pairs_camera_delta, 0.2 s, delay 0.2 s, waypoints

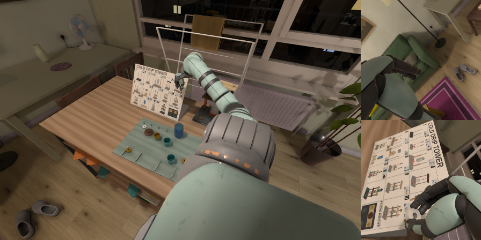R -3 -176 804, -1 69 72, -49 -63 60, 15, tips 13 25 104, 20 52 106, 6 54 105. L -562 226 16, -1 69 72, 89 33 -31, 81, tips 13 10 103, 18 -89 104, 3 -90 105. Base. Head -63 46. Camera 698, 0 -69 -72

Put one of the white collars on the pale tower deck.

R: position x=+84 y=-53 z=-11 rotation rx=-0.2 ry=+4.1 rz=+3.9 grip=-15 thumb thumb_x=+1 thumb_y=+9 thumb_z=-2 index index_x=-1 index_y=-5 index_z=-1 middle middle_x=+0 middle_y=-4 middle_z=-1 | L: position x=+0 y=+0 z=-1 rotation rx=+0.1 ry=+0.2 rz=-0.2 | base forward=+0 left=+0 turn_left=+0.1 | head pan=+0.1 tilt=+0.0
